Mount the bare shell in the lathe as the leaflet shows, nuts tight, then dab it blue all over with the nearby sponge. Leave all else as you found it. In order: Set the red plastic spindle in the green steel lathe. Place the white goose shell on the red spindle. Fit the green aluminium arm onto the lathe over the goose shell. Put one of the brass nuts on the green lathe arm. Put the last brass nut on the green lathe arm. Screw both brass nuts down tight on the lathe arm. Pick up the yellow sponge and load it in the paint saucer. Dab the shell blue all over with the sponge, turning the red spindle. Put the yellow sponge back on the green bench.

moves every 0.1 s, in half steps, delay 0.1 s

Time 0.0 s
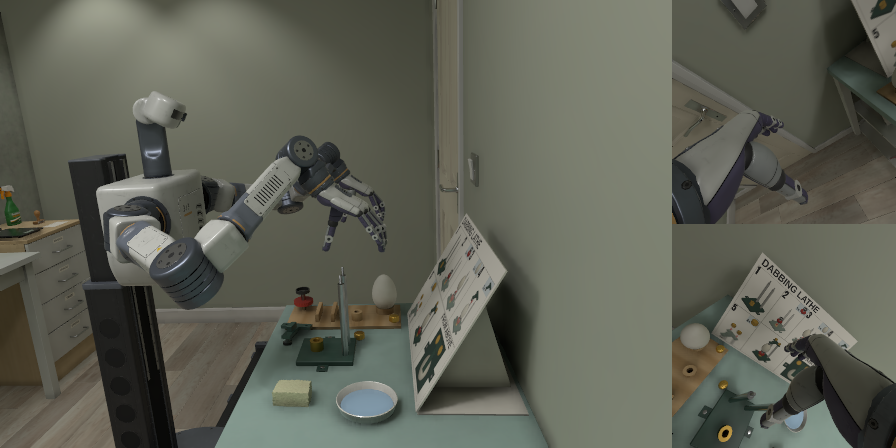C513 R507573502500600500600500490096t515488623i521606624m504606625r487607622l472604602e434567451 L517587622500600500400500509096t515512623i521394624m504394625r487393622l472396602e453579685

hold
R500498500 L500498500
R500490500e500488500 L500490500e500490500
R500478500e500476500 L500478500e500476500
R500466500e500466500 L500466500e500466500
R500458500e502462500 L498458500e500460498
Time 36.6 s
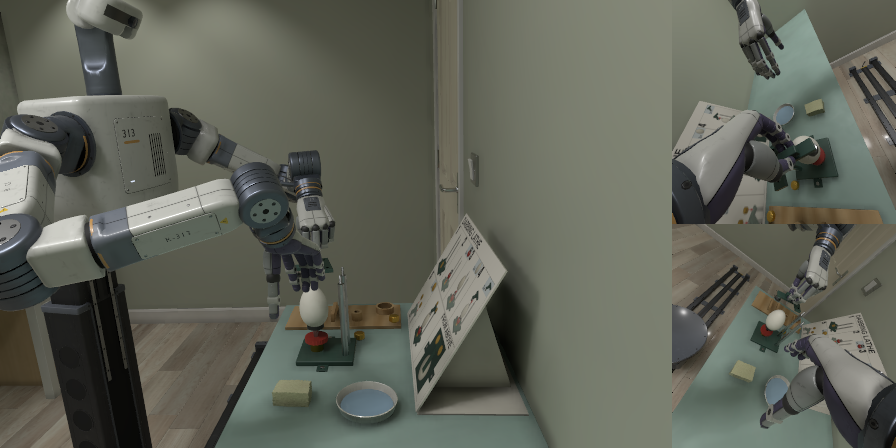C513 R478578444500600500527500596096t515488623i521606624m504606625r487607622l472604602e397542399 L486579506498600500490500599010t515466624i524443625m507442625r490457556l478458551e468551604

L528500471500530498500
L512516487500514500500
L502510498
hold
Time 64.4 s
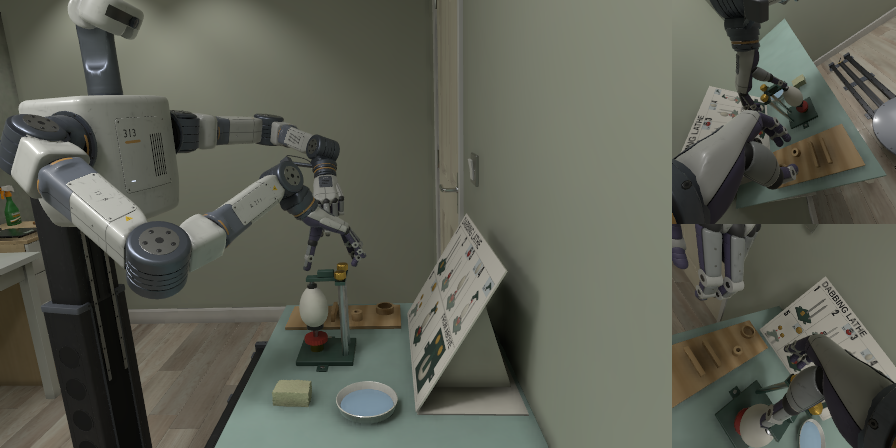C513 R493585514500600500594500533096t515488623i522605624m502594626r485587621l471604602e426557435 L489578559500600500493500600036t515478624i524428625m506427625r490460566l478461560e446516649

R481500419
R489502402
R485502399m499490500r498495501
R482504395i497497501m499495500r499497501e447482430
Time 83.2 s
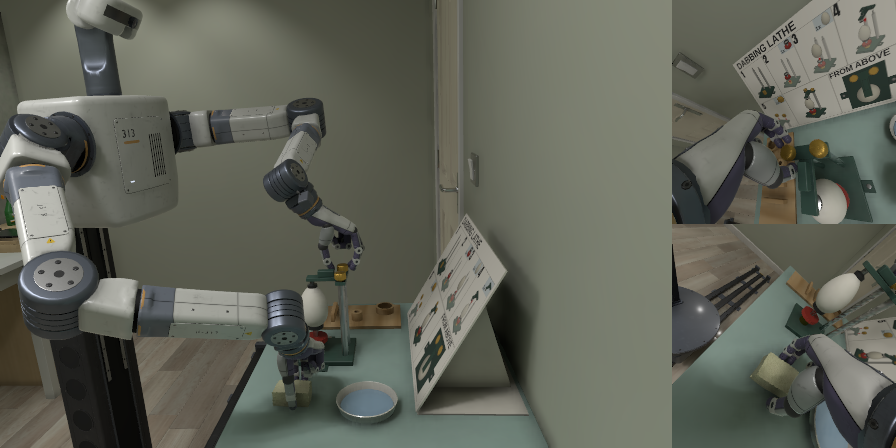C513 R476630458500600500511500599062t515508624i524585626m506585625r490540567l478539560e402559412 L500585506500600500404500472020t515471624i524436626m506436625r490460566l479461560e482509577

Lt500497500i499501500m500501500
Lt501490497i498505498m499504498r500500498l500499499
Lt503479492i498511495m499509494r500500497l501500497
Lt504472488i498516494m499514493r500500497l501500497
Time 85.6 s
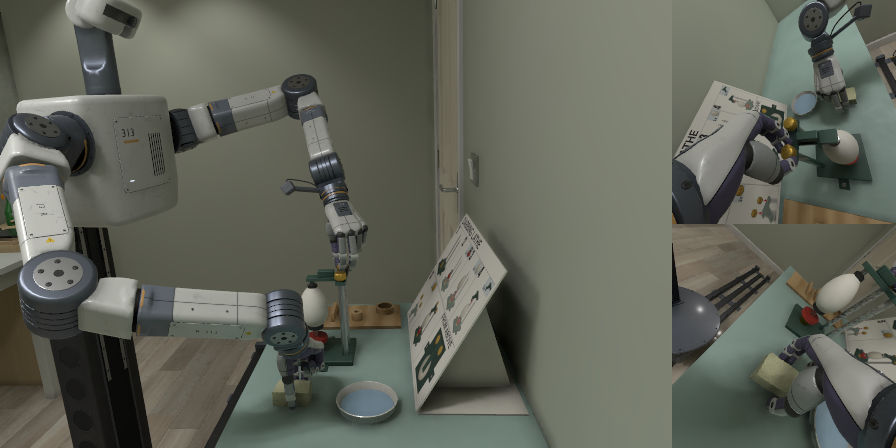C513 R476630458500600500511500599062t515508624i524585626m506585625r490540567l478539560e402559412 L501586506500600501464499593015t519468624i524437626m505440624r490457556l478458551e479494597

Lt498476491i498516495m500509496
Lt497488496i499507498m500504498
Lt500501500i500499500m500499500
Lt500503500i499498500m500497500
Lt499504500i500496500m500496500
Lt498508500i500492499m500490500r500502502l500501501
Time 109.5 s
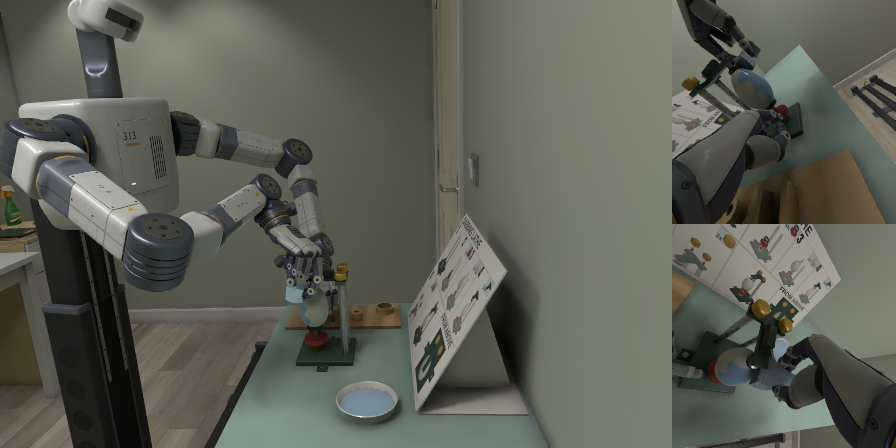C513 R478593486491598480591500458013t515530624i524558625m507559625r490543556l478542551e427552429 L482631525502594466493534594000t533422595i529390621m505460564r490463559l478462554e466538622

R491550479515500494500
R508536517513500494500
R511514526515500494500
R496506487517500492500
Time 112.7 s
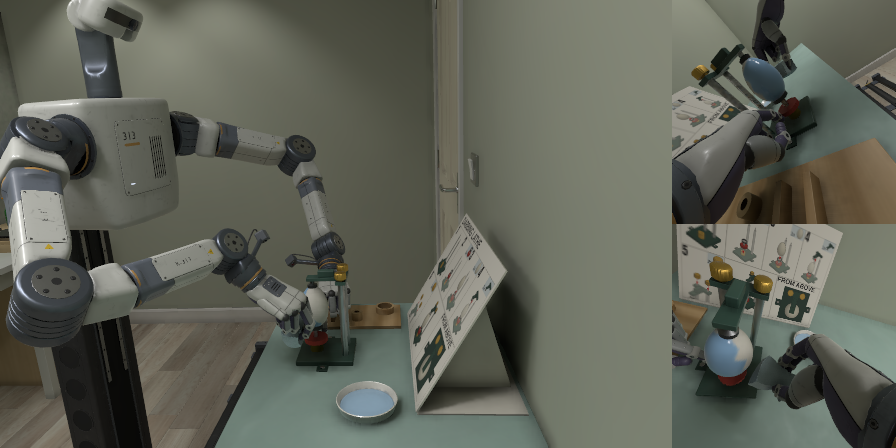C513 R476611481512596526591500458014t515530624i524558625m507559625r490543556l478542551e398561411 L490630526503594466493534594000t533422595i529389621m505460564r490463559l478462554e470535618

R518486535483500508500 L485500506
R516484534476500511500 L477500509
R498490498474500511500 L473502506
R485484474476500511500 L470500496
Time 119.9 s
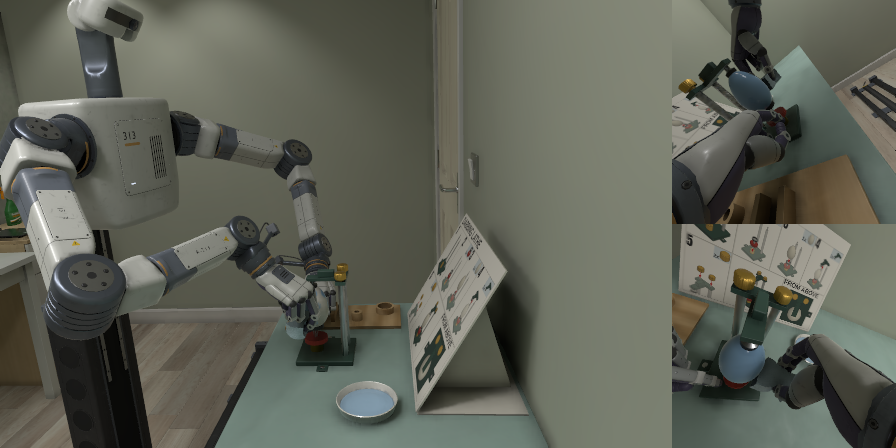C513 R477610485509597521591500458013t514530624i524558625m507559625r490543556l478542551e403562415 L482631525502594466493534594000t533422595i528390621m505460564r490463559l478462554e466539622

R489548478528500486500 L506498487
R503546508528500486500e459518492 L510498485
R518516535528500488500 L509500493
R515500526523500491500
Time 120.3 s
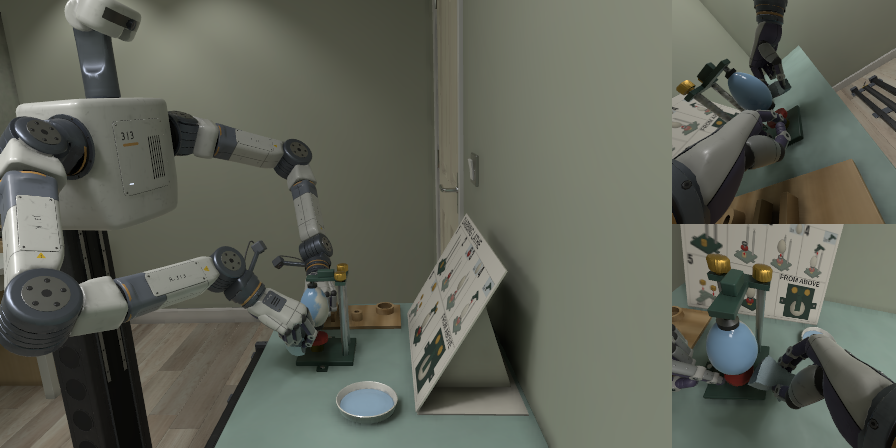C513 R478616486519589541591500459014t515530624i524558625m507559625r490543556l478542551e394565412 L482630523503594466494534594000t533422595i530394623m505460564r490463559l478462554e467538620

R497512490 Li498495498
R486518470504500497500 L507500495i498494498
R489512478 L516500498i497494498
L528500500
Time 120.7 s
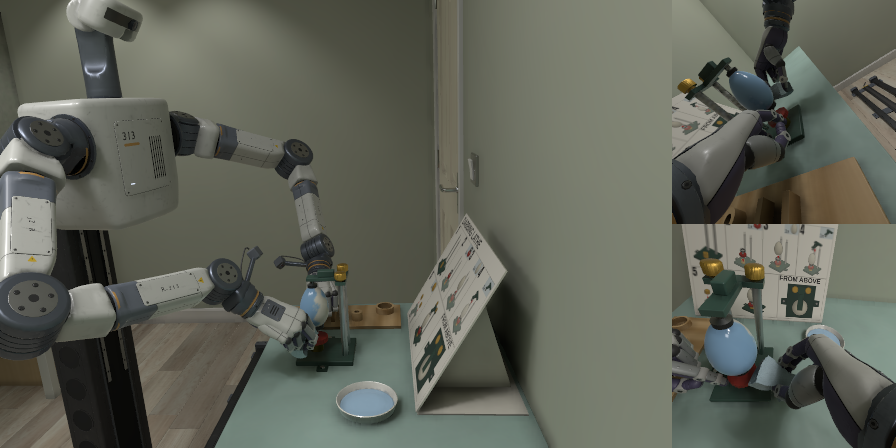C513 R476619483521586546591500459013t515530624i524558625m507559625r490543556l478542551e389566410 L483630523502594466494535594000t533422595i530395623m505460564r490463559l478462554e468538620

L535500497i497492497
R509496509 L527500494i499491497
R514482528 L511500493
R511480524494500503500 Li501492497
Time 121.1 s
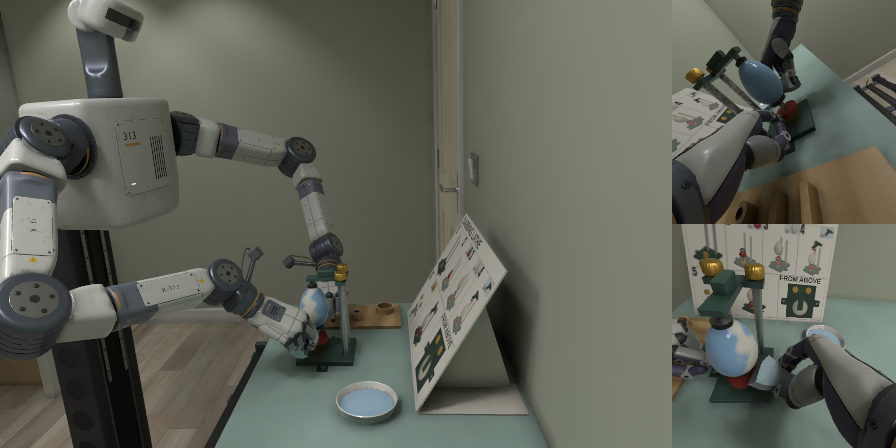C513 R478617486521586546591500459014t515530624i524558625m507559625r490543556l478542551e391567412 L489630523503594466493534594000t533422595i525392622m505460564r490463559l478462554e470536617

R495496491483500508500e522488501
R486494470476500511500e517478490 L500498500i502492496
R486468472472500512500e527474492 L505498511
R492456485476500511500e533478498 L506500515i503494497
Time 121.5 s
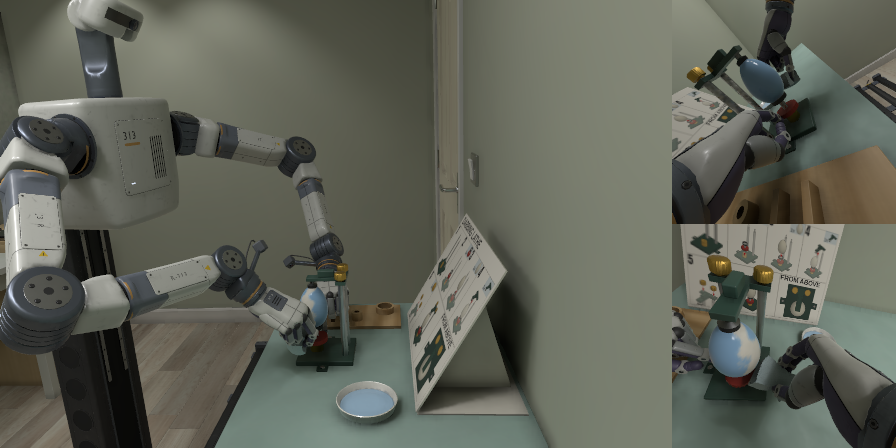C513 R476614482515594531591500458014t515530624i524558625m507559625r490543556l478542551e396563411 L490630524502594466493534594000t533422595i526386619m505460564r490463559l478462554e470536617

R497472496e520488501 L505500511i503499500
Re506496501 Li502505502
Li500506503
hold
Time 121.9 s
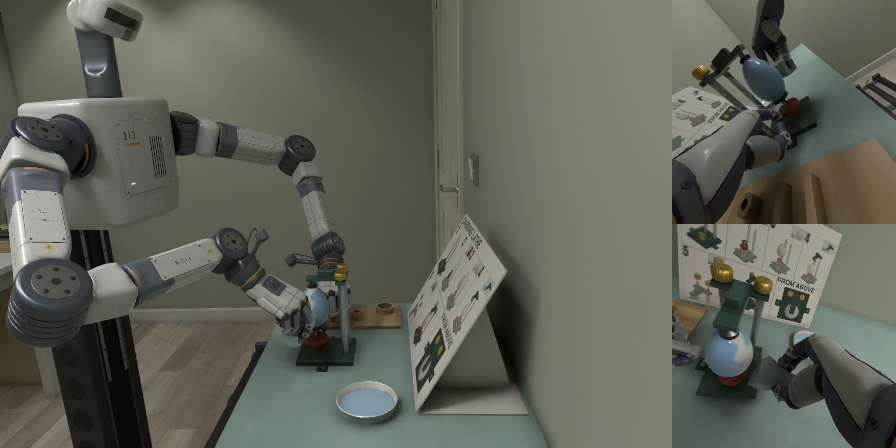C513 R476610481512596526591500459014t515530624i524558625m507559625r490543556l478542551e398561411 L490630526503594466493534594000t533422595i529388620m505460564r490463559l478462554e470535618

R507496511496500503500 L494500501
R517488537483500508500 L485500506
R516484534476500511500 L479502509
R498490498476500511500 L473502506
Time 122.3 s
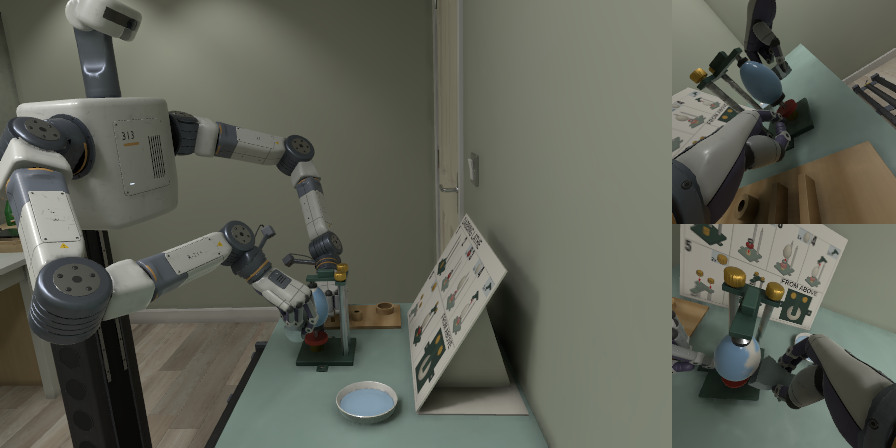C513 R478609486507598516591500458013t514530624i524558625m507559625r490543556l478542551e407562417 L487630527502594466493534594000t533422595i528390621m505460564r490463559l478462554e468536620

R487484474477500509500 L470500498
R490460483477500509500e535474507 L470498486
R505452511478500511500 L480498483
R521470541478500511500
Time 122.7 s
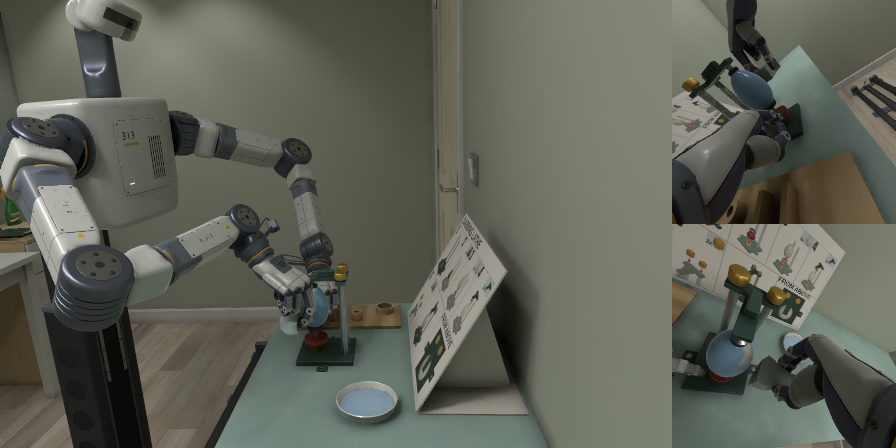C513 R476602483500600499591500458014t515530624i524558625m507559625r490543556l478542551e414558420 L481630524503594466493534594000t533422595i528390621m505460564r490463559l478462554e466538622

R519490539478500511500
R498492498483500510500
R487478476485500506500
R497454494487500504500
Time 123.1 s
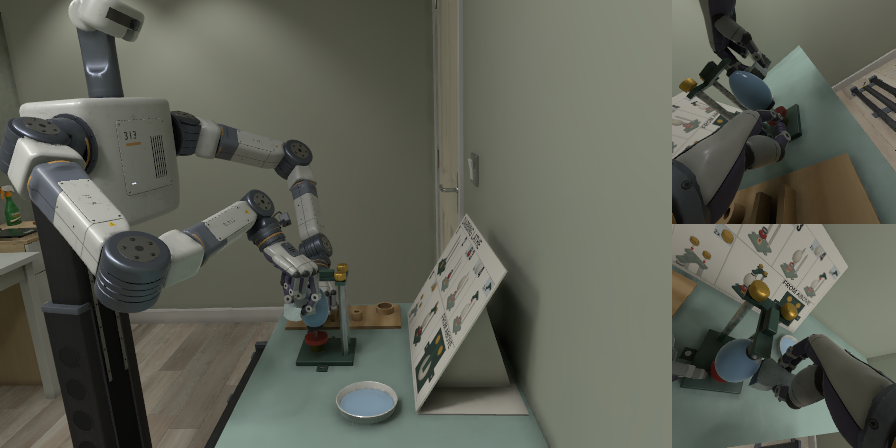C513 R477598484493599485591500458013t515530624i524558625m507559625r490543556l478542551e422556426 L481630525503594466493534594000t533422595i528390621m505460564r490463559l478462554e466539622

R513454526487500506500
R524480550485500508500e553482560
R517498539487500506500
R497494494
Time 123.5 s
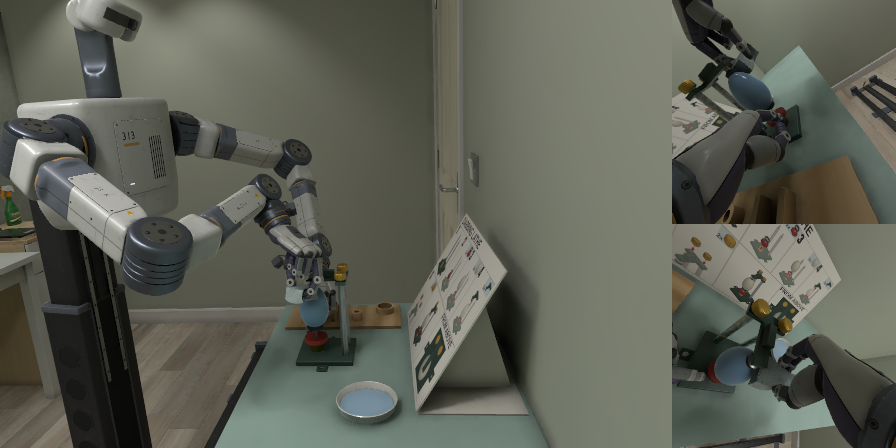C513 R480593491488596475591500458013t514530624i524558625m507559625r490543556l478542551e431552436 L482630525502594466493534594000t533422595i528390621m505460564r490463559l478462554e466539622

R481492459500498500500
R477500446502492500500
R484512453504478503500
R493526463508454503500
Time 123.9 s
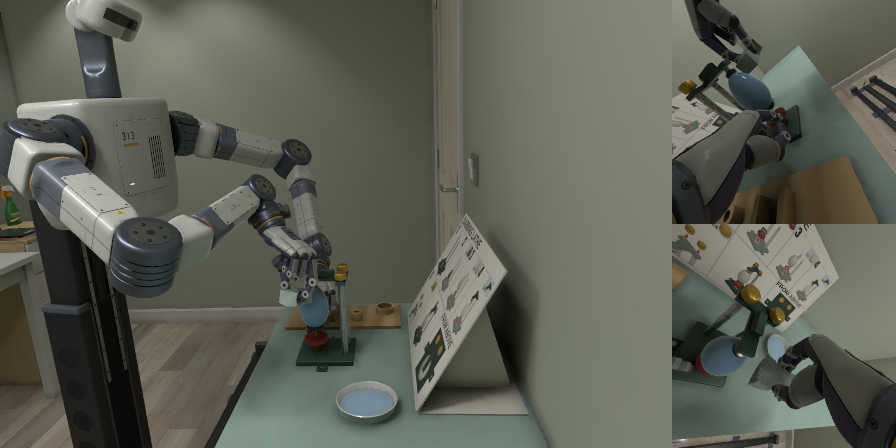C513 R476593481490596475594501466014t515530624i524558625m507559625r490543556l478542551e425551425 L481630524503594466493534594000t533422595i528390621m505460564r490463559l478462554e466539622

R498536469509438505500e439478417
R496540467511432506500e434472420
R496540467511430506500e433472428
R498540467511430506500e438472439
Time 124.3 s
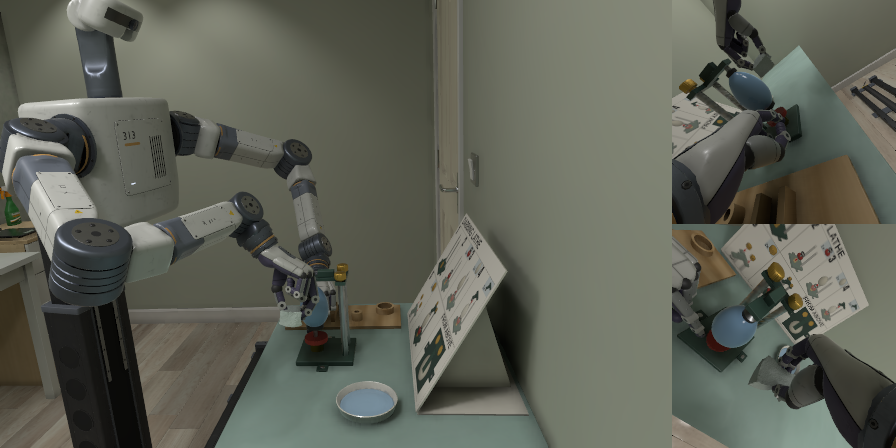C513 R476601474497598479599506515014t515530624i524558625m507559625r490543556l478542551e411546409 L481630525503594466493534594000t533422595i528390621m505460564r490463559l478462554e466539622

R500540468511430506500e446470450
R500542470511432508500e461468462
R500540470511434506500e477464473
R500536472511438506500e494460481
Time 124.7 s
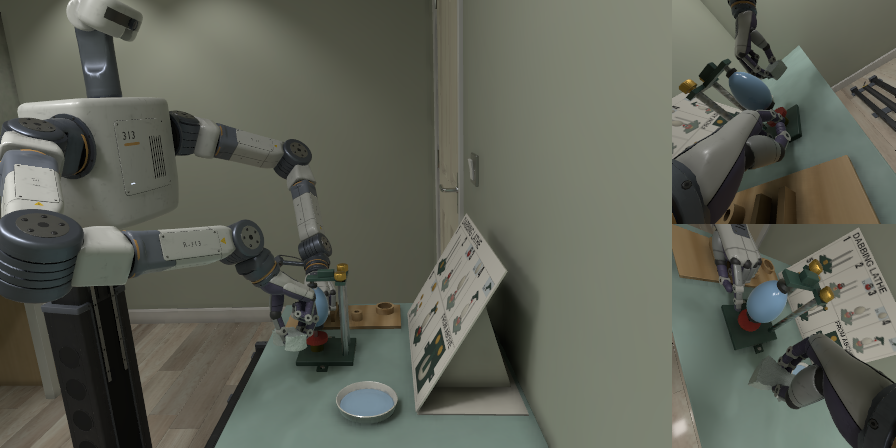C513 R476610468501599486578508562014t515530624i524558625m507559625r490543556l478542551e403539400 L481630525503594466493534594000t533422595i528390621m505460564r490463559l478462554e466538622

R502534472511444506500e507470493
R504530472510448503500
R501530474510446503500
R499532478509444505500
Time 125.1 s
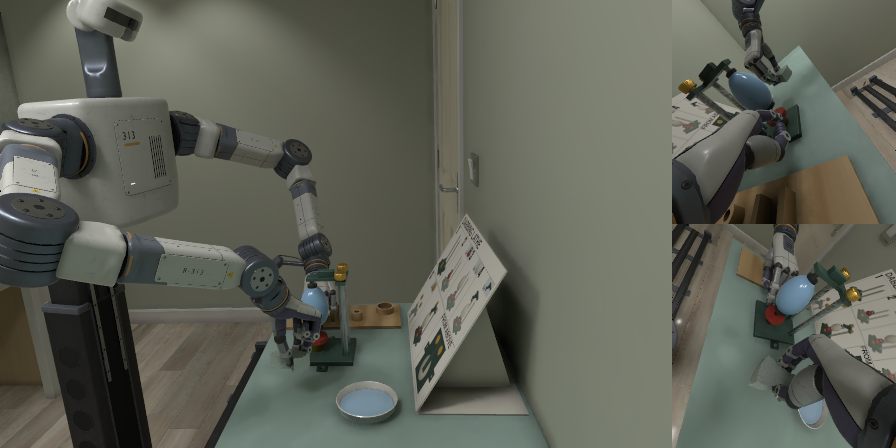C513 R476617462502600493547505588014t515530624i524558625m507559625r490543556l478542551e404536400 L481630525503594466493534594000t533422595i528390621m505460564r490463559l478462554e466538622

R499534478509442505500
R500534482510448503500
R500532488506466503500
R499530492502484500500
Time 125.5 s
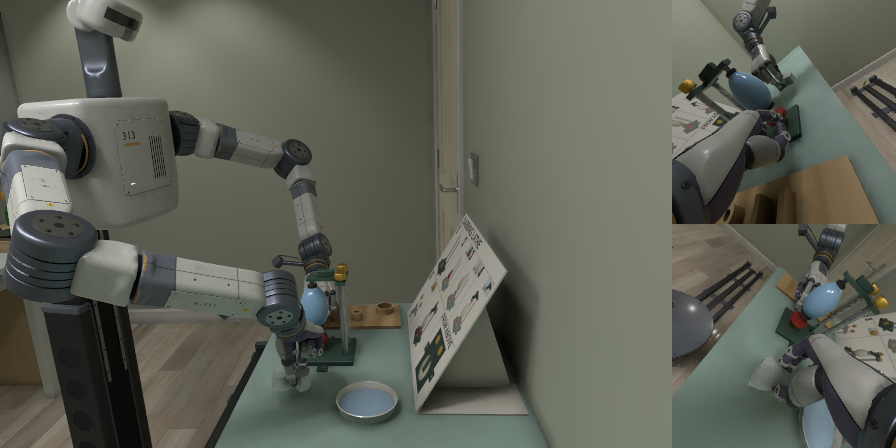C513 R476624458500600500513500599014t515530624i524558625m507559625r490543556l478542551e407544405 L481630525503594466493534594000t533422595i528390621m505460564r490463559l478462554e466539622

R501530496500494500500
R498526498 L498500500
R500514500
hold
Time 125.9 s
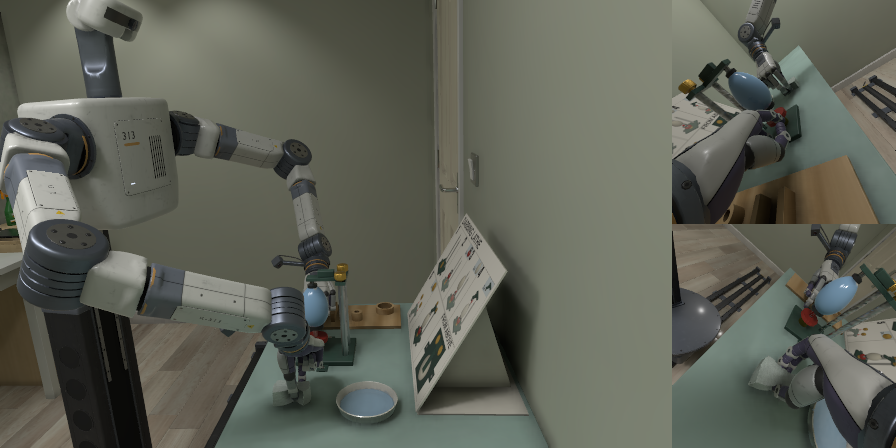C513 R476629458500600500511500599014t515530624i524558625m507559625r490543556l478542551e408547407 L481630525503594466493534594000t533422595i528390621m505460564r490463559l478462554e466539622

hold
hold
Rt501512497i499495498m499496498 L497498522
Rt501499500i500508501m499508501r500499502l501498502 L496492544
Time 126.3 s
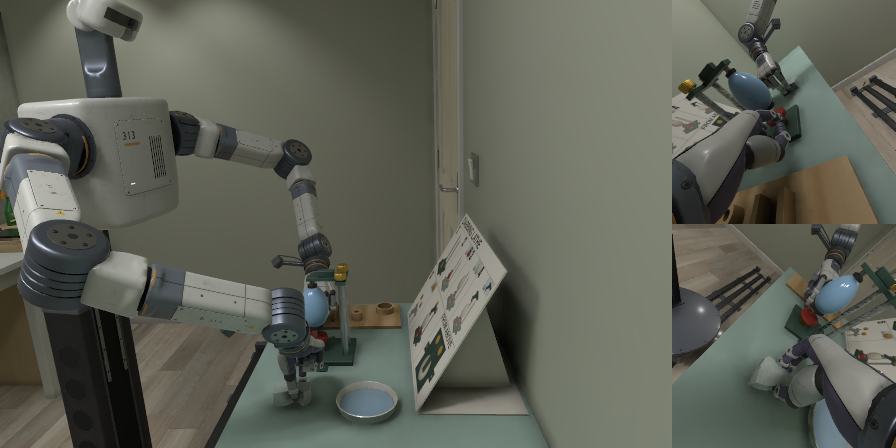C513 R476629458500600500511500599014t515530624i524558625m507559625r490543556l478542551e408547407 L481630526503594466493534594000t533422595i528390621m505460564r490463559l478462554e466538623

Rt500481501i500520501m499519501r500498506l501498506 L495470552
Rt500473500i500530500m500529500r500498509 L495446550
Rt500475499i499527498m500526498r500498507l500499504 L496426544
Rt500486499i499515499m500515499r500499505 L495418540
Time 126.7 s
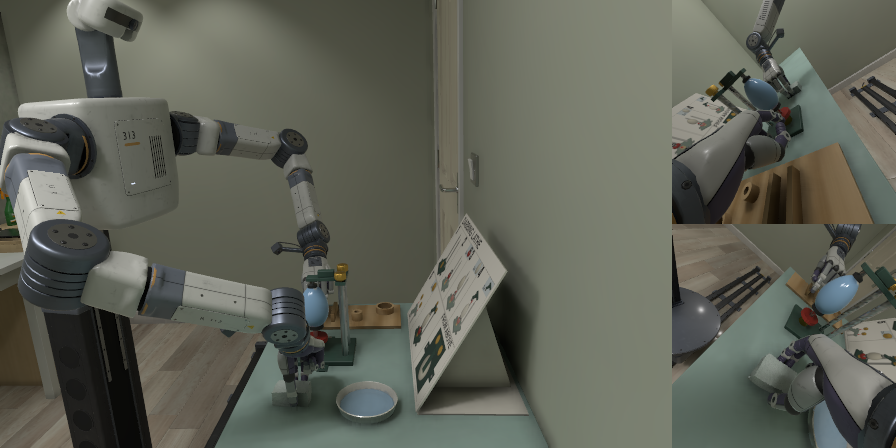C513 R476629458500600500511500599068t515506625i524588626m506588626r490541564l478540557e408547407 L480619537503594466493534594000t533422595i528390621m505460564r490463559l478462554e462527633

Rt500496499i499504499m500504499r500500502l500500502 L496430532500500502500
Rm500499500 L497450522
Rt500501500i500499500l501500502 L498472512
R500498500
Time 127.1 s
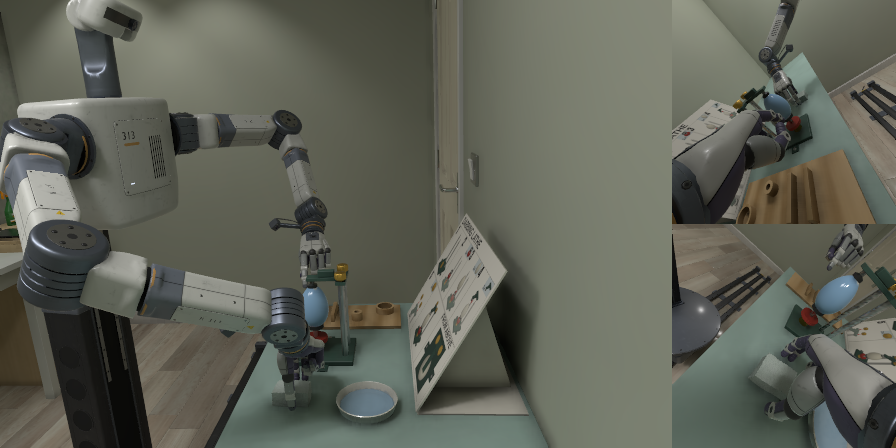C513 R476629458500600500511500599076t515502624i523592625m506592625r490540566l478540559e408547407 L479608542502594465493535594000t533422595i528390621m505460564r490463559l478462554e459516638

R500480500
R500460500e498474486
R502444500e496464481
R500434500e494464481
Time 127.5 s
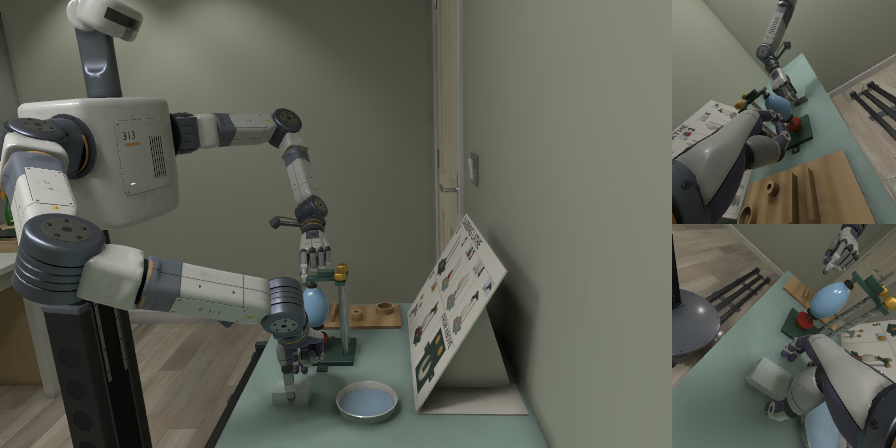C513 R476622458500600500511500599075t515502624i524592625m506592625r490540566l479539559e408542404 L479608542502594466493534594000t533422595i528390621m505460564r490463559l478462554e459516638

R500418500e491460479
R502408500e491456479
R502418500e492462483
R500438500e495472489
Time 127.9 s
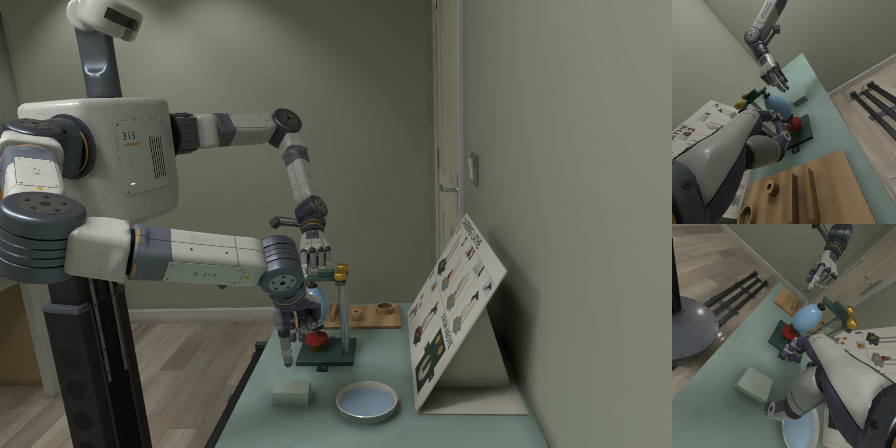C513 R476603458500600500511500599075t515502624i524592625m506592625r490540566l479539559e406533400 L479608542502594466493534594000t533422595i528390621m505460564r490463559l478462554e460516638

R500468500
hold
hold
hold
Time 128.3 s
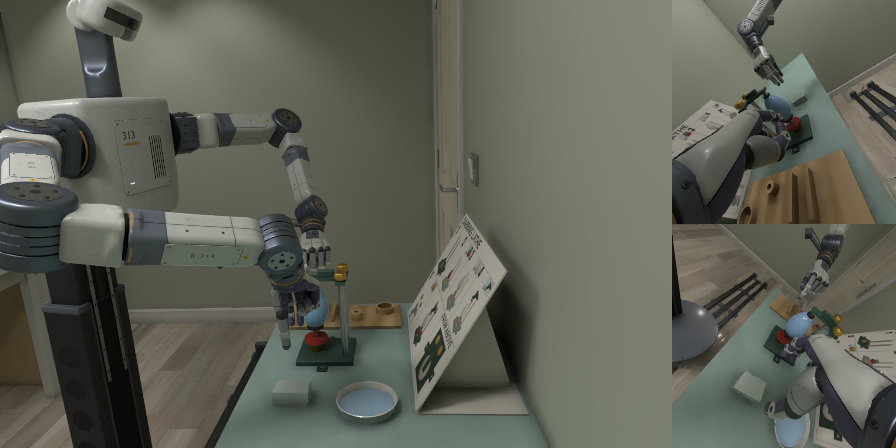C513 R476599458500600500511500599075t515502624i524592625m506592625r490540566l479539559e406531400 L479608542502594466493534594000t533422595i528390621m505460564r490463559l478462554e459516638

hold
hold
hold
hold
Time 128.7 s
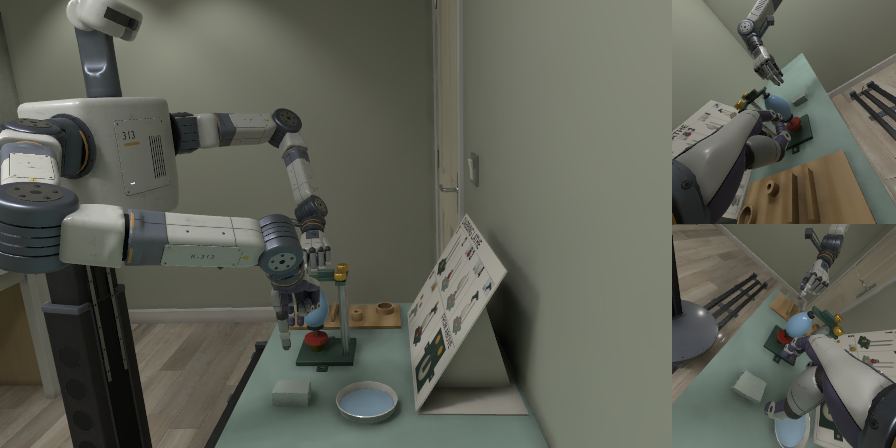C513 R476599458500600500511500599075t515502624i524592625m506592625r490540566l479539559e406531400 L479608542502594466493534594000t533422595i528390621m505460564r490463559l478462554e459516638

hold
hold
hold
hold
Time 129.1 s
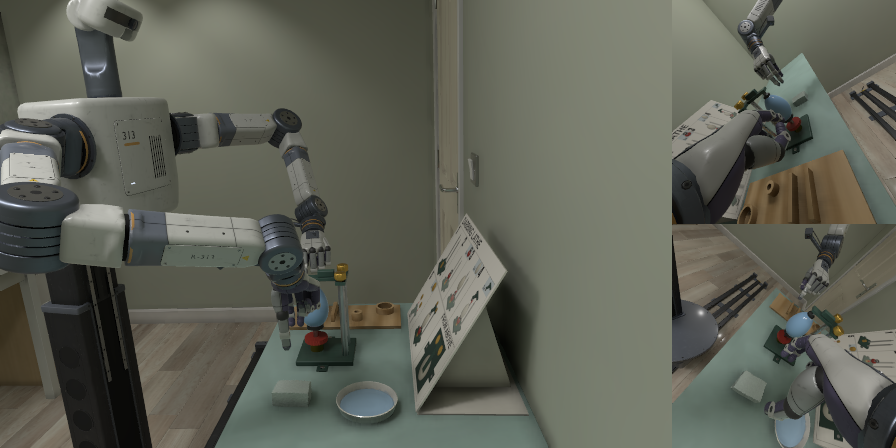C513 R476599458500600500511500599075t515502624i524592625m506592625r490540566l479539559e406531400 L479608542502594466493534594000t533422595i528390621m505460564r490463559l478462554e459516638

hold
hold
hold
hold
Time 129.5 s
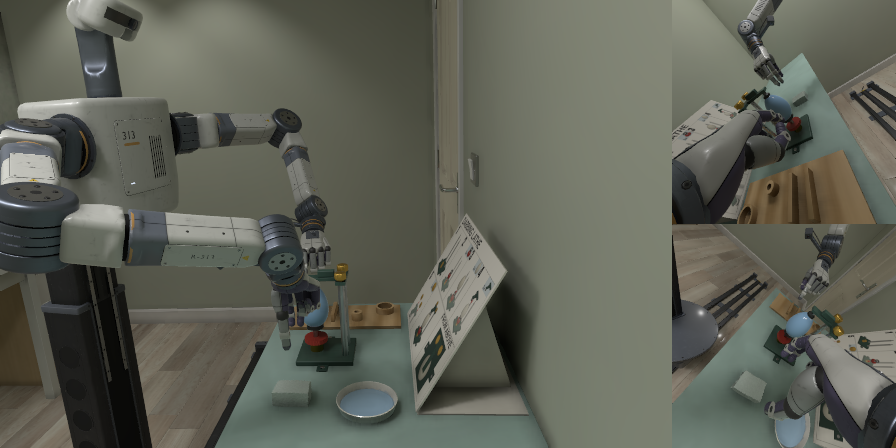C513 R476599458500600500511500599075t515502624i524592625m506592625r490540566l479539559e406531400 L479608542502594466493534594000t533422595i528390621m505460564r490463559l478462554e459516638

done
